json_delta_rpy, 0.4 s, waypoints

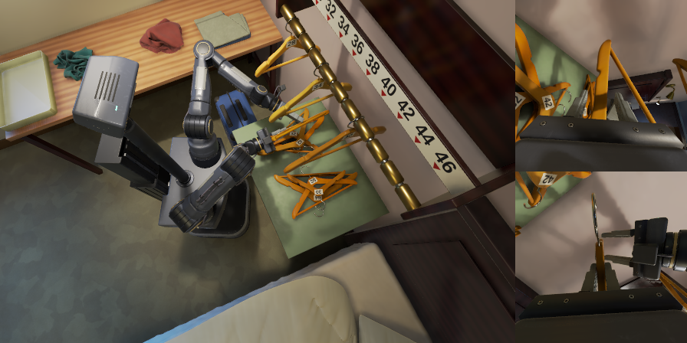R 455 203 958, 89 45 6, -43 79 44, 14. L 525 267 956, 87 -40 -30, 10 -45 89, 50. Base. Camera 391 -331 1966, -5 32 -95, 100 3 -4

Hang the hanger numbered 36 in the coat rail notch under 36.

{"right": {"position": {"x": 0.7, "y": -3.9, "z": 2.1}, "rotation": {"roll": 1.9, "pitch": 0.6, "yaw": -0.2}, "grip": 0.00}, "left": {"position": {"x": -27.5, "y": 15.8, "z": 6.2}, "rotation": {"roll": 1.7, "pitch": 0.9, "yaw": 0.5}}, "base": {"forward": 0.0, "left": -0.1, "turn_left": 0.0}}
